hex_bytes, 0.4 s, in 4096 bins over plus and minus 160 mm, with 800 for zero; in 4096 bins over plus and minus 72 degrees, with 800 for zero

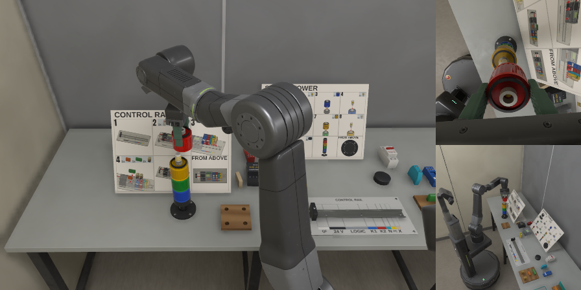R -101 593 755, 0 100 0, 18 0 98, 56. Base. Camera 918, 0 64 77, 100 0 0

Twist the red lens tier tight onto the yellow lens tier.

8A4799A018017FD7D08B0800800800
